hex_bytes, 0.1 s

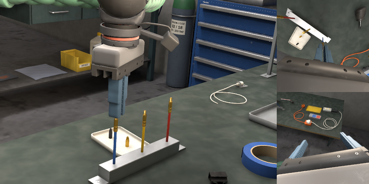R -858 63 497, 64 63 -43, -39 -22 -90, 110. L -21 280 678, 0 100 0, -39 0 -92, 7. Camera 1220, 2 34 94, 100 -6 0

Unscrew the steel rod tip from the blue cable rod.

8008008008008008000008008018007FF801560FFF
